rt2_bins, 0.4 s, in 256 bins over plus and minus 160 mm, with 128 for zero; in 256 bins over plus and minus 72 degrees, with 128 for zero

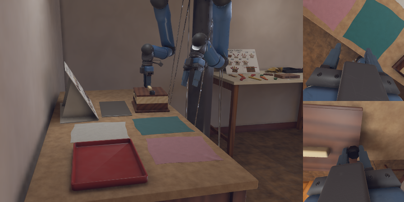R 231 -186 117, 0 0 -100, -48 -88 0, 29. L 439 250 209, 44 4 -90, -22 -96 -15, 64. Base. Camera 1623 966 460, -76 -61 -24, -63 78 1

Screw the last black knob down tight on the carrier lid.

0 128 128 128 128 128 127 135 128 128 128 128 128 128 81 128 128 128
